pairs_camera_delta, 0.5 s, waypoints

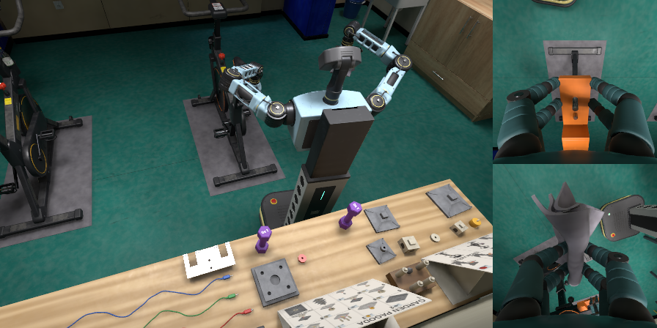R 532 -555 1665, -4 62 78, -17 77 -62, 8, tips 19 -11 130, 19 13 132, -19 11 132, -19 -12 130. L 40 -395 1790, -5 60 79, -95 21 -22, 38, tips 19 27 131, 19 -27 130, -19 -27 130, -19 28 131. Base. Camera 1206, 4 -62 -78

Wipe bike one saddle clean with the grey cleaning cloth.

R: position x=+0 y=+0 z=+0 rotation rx=-0.1 ry=+0.0 rz=+0.0 grip=-8 thumb thumb_x=+0 thumb_y=+10 thumb_z=-4 index index_x=+0 index_y=-18 index_z=-8 middle middle_x=+0 middle_y=-19 middle_z=-9 ring ring_x=+0 ring_y=+15 ring_z=-6 | L: position x=-3 y=-5 z=+3 rotation rx=+0.5 ry=+0.0 rz=+0.1 grip=-15 thumb thumb_x=+0 thumb_y=-19 thumb_z=-6 index index_x=+0 index_y=+32 index_z=-13 middle middle_x=+0 middle_y=+34 middle_z=-15 ring ring_x=+0 ring_y=-35 ring_z=-16 | base forward=+0 left=+0 turn_left=+0.0
